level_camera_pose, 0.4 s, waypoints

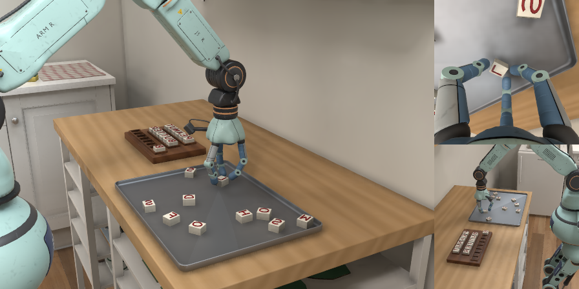R 17 469 1112, 0 100 -1, 63 1 77, 32, tips 0 -41 147, 13 8 147, -14 8 147. Base. Camera 1377, 0 33 94, 100 1 0
R504617528500600499563501577032t500500500i500500500m500500500 B500500500

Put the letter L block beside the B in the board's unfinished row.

R504618528500600499563501577025t500506500i497499500m503499500
